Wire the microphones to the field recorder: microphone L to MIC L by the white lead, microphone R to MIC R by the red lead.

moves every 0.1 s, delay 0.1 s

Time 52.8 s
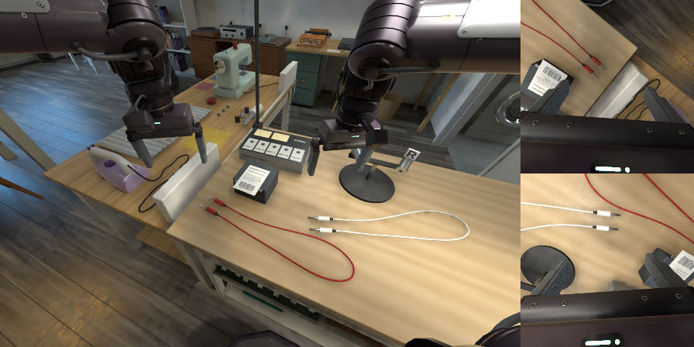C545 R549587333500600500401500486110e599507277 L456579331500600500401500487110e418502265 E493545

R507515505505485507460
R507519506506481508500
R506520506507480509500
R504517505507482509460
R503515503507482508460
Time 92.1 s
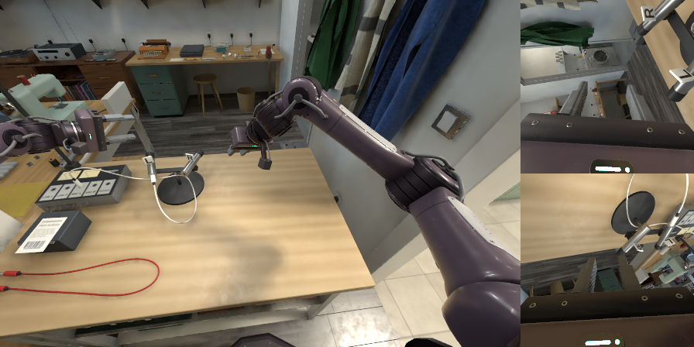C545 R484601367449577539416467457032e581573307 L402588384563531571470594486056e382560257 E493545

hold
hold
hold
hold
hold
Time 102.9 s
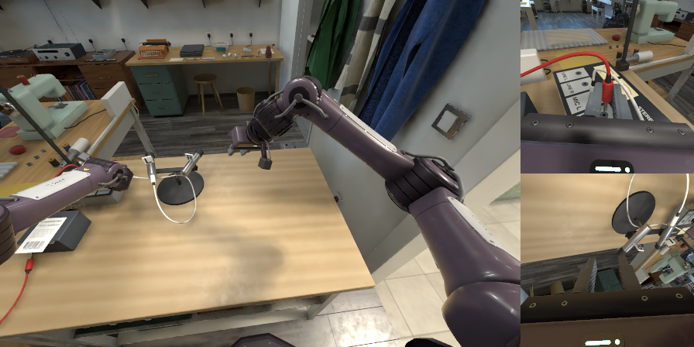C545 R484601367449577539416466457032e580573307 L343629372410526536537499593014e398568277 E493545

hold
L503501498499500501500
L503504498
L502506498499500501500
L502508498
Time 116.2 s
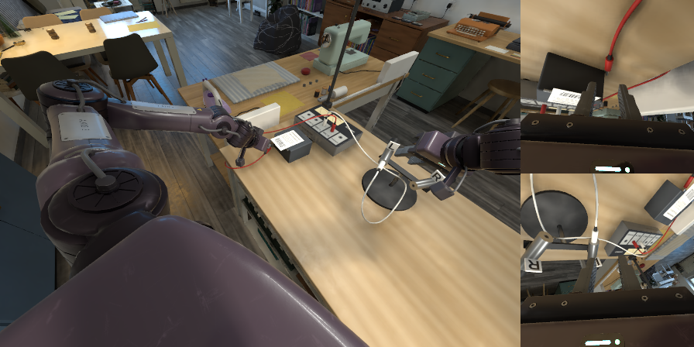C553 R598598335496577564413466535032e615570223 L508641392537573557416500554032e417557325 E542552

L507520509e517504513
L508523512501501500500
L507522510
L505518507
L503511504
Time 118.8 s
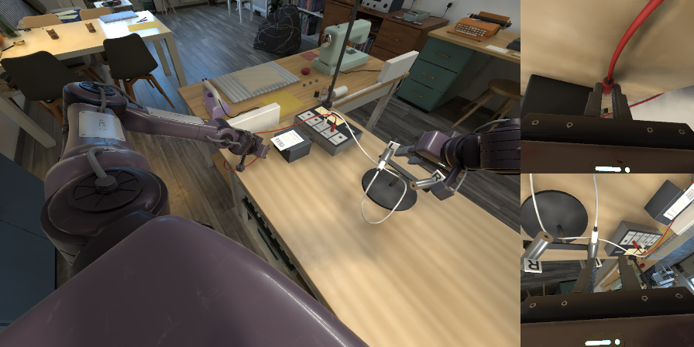C553 R598598335496577564413466535032e615570222 L506653394538573557417500556014e420560327 E542552

L464481487500501500500
L463481492500502500500
L462480496500503500500
L463479501500504500500
L464479507500505500500e484493476
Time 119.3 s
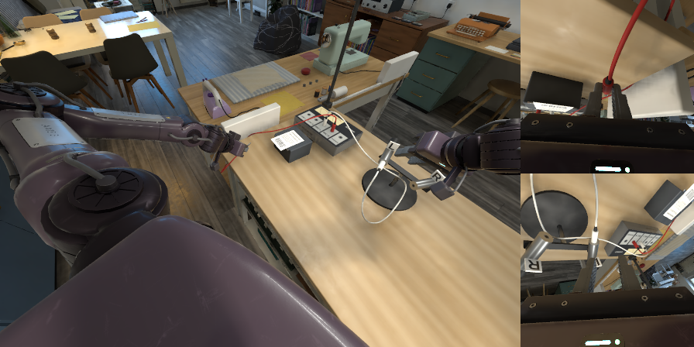C553 R598598335496577564413466535032e615570223 L485643388540573555419500558014e404552312 E542552

L465478511500506500500e488497480
L468477515500506500500
L472476518500506500500
L475474521500507500500
L480472523500507500500
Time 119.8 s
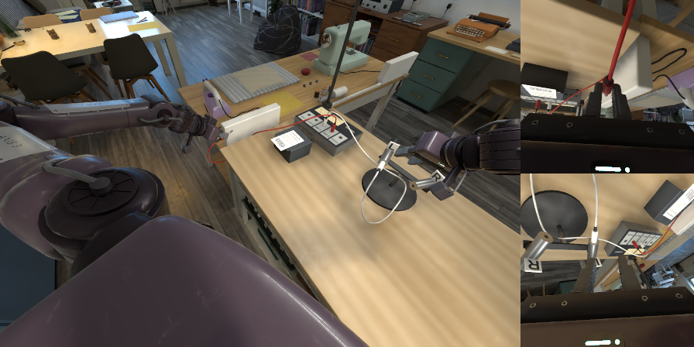C553 R598599335496577564413466535032e615570223 L467631395546573551426500567014e398549301 E542552

L485470525500506500500
L492468525500504500500
L498467524500503500500
L502470519501502500500
L505476513501502500500
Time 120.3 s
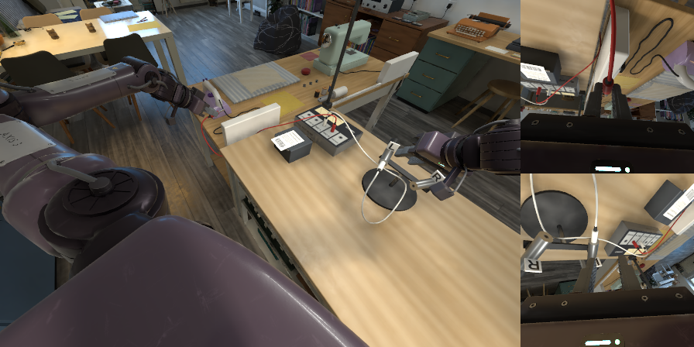C553 R598599335496577564413466535032e616570222 L460615409551573546433501574014e401549306 E542552

L505483508
L503489504
L502494501
hold
hold
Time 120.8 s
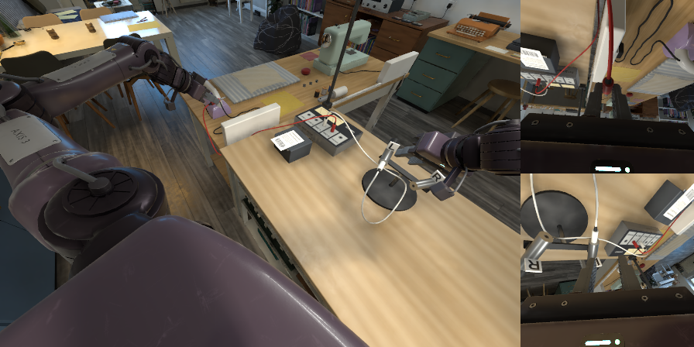C553 R598599335496577564413466535032e615570222 L462607414552573545434500575014e403550310 E542552

hold
R510490496502502502524 L510492507
R521482492504504504500 L522485516
R531484489507509509500 L536478523500501501500
R537490487510513513500 L545474528500501501500
R535497488511514515500 L550472527500502500500
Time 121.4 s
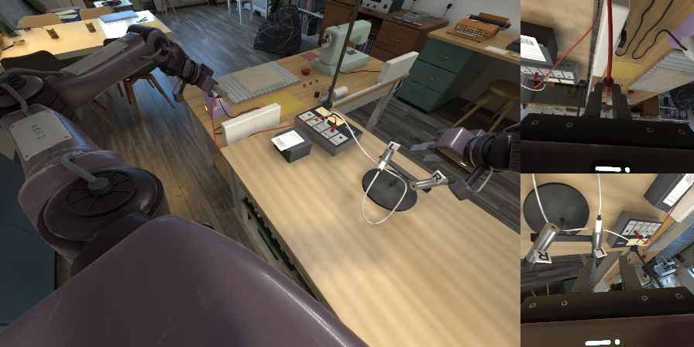C553 R607593332496573569418458539041e618571217 L471602421552573545435500576014e410552318 E542552

R529502489512514515500 L551471523500502500500
R524506490512515514500e499513485 L552471519501502500500e551493531
R523508491512515515500e496521473 L554473513501503500500
R522511491513515515500 L556474507501503500500
R524515491512515515500 L558477500500504501500
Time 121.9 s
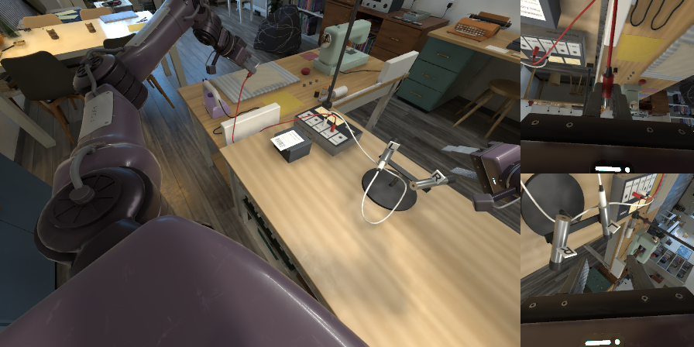C553 R622595328499556583447429547056e618581199 L499587434555572542439500579014e435551336 E542552

R525518493512515515500 L559480492500506501500
R527523493512515514500 L559483484500507500500
R530530493511514513500 L557488476500508500500
R531536494510512512500 L555491469500508500500
R525535498507508508500 L552496463500509500500
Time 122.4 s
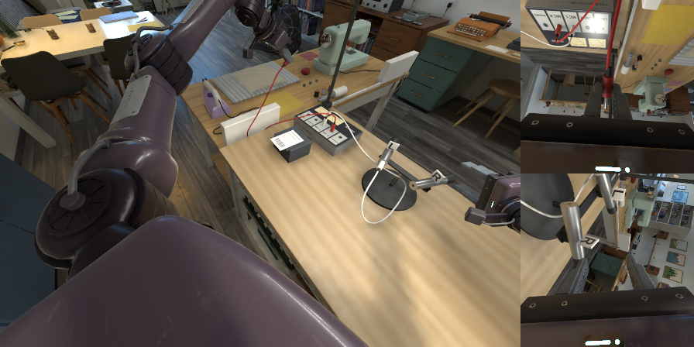C553 R637607324511538592482410539056e611594187 L532577429558573535448500586014e457545342 E542552

R518529501504504504500 L549500458500509499500e510504501
R510520502 L545504454500509499500
R504512500 L542507452500509500500
R501504499500501500500 L539510450500508500500
L537513448500507500500
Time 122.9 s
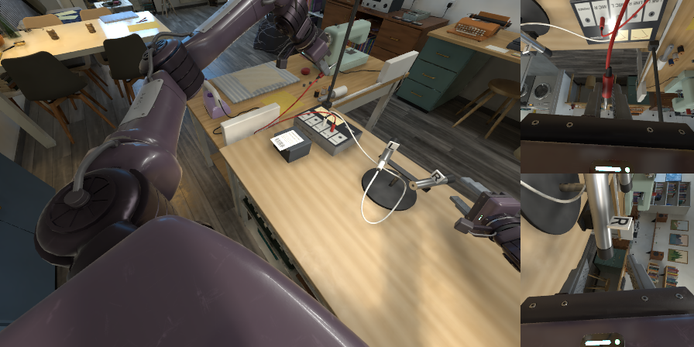C553 R646622325515532593493406533056e607600189 L561579404564573524465500594014e461549342 E542552

L534516448500506500500
L532519448500505500500e509511500
L529522448500505500500e510511500
L527524448499504500500e511514499
Re502498503 L525526448499504499500e513514499
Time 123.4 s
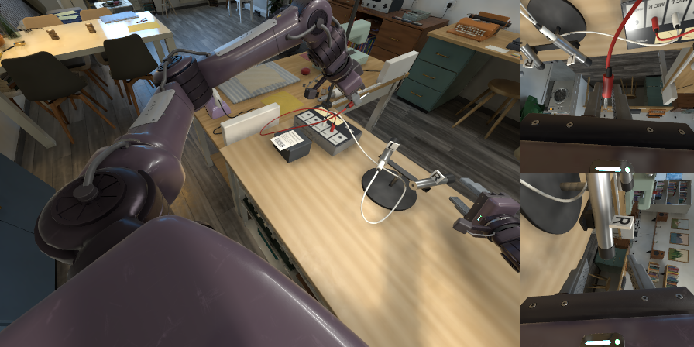C553 R646622325516532593493406533056e606600189 L579590376565574518474499597014e465557343 E542552

L524528448500503499500
L522531450500502500500
L521530452500502500500
L516529460500502500500
L511524469
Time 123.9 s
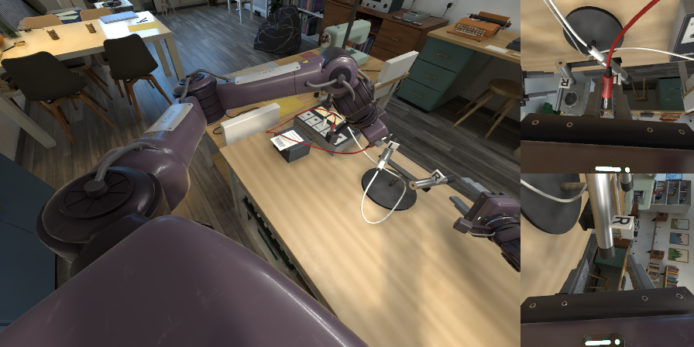C553 R646621325516532593493406533056e607599189 L591605351566573515479500598014e471563342 E542552

L507516480
L504508488
L500503494
L499501498
hold
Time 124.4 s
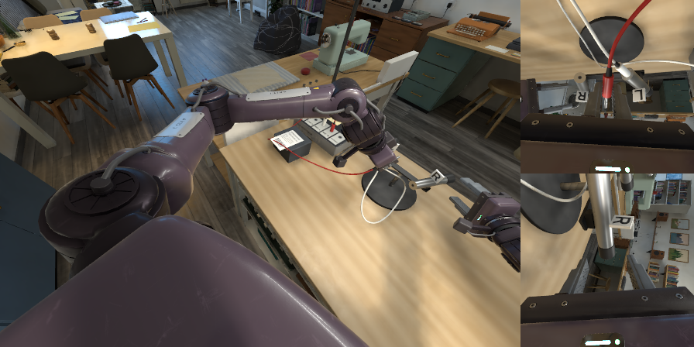C553 R646622325516532593493406533056e607599189 L595613341566573514479500598014e475568341 E542552

hold
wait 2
R498499500 L498499500
R498499501
L498499500
hold
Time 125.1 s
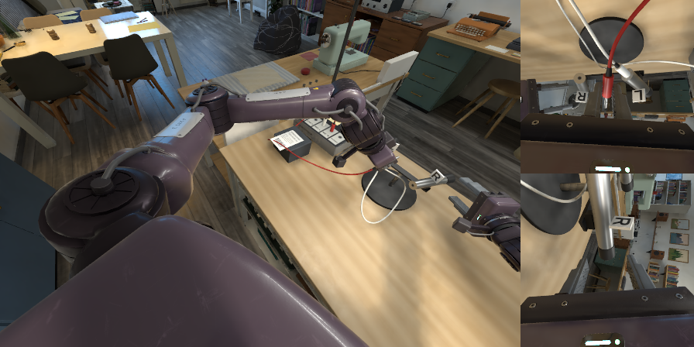C553 R646622325516532593493406533056e607600189 L595613342566573514480500598014e475568341 E542552

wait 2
R498499500 L498499500
R496499503500499500500 L495499502 B500500497
R493499507500498500500 L492499505500499500500 B500500493
R491498510500498500500 L490499507500497500500e495497501 B500500490
R489498513500497500500 L488499508500497500500e491496502 B500500487
